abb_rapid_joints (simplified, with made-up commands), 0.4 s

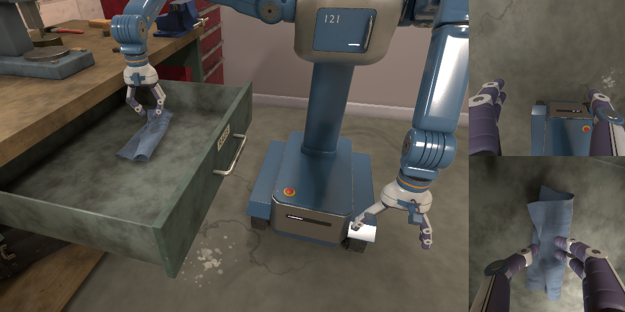R joints 164 74 97 104 72 80, 446 -525 694, -1 0 -100, -30 95 0, 23, tips 0 -20 145, 12 19 146, -12 19 146. L joints 113 -7 82 6 -26 92, 589 176 539, 5 -1 -100, 1 -100 1, 126, tips 0 75 145, 12 -74 147, -12 -74 147. Torso joints 484. Camera 1103 -30 1085, -76 -26 -59, -30 95 -3
T_ROB_R: MoveAbsJ [164.3,73.6,97.2,104.2,71.7,79.9], v10, fine, tool0;
T_ROB_R: g_MoveTo 22.5;
T_ROB_R: Set_thumb [0.0,-20.4,145.5];
T_ROB_R: Set_index [11.5,18.9,146.2];
T_ROB_R: Set_middle [-11.5,19.5,146.4];
T_ROB_L: MoveAbsJ [112.9,-6.9,82.5,5.9,-26.4,91.8], v10, fine, tool0;
T_ROB_L: g_MoveTo 126.1;
T_ROB_L: Set_thumb [0.0,75.1,145.4];
T_ROB_L: Set_index [11.5,-74.0,146.6];
T_ROB_L: Set_middle [-11.5,-74.0,146.6];
Set_torso [484.3];

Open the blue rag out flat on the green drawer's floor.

T_ROB_R: MoveAbsJ [162.5,68.2,97.8,109.2,69.0,81.8], v60, fine, tool0;
T_ROB_R: g_MoveTo 75.6;
T_ROB_R: Set_thumb [0.0,-50.7,145.5];
T_ROB_R: Set_index [11.5,49.3,146.3];
T_ROB_R: Set_middle [-11.5,49.7,146.4];
T_ROB_L: MoveAbsJ [112.9,-7.0,82.5,5.8,-26.4,91.9], v10, fine, tool0;
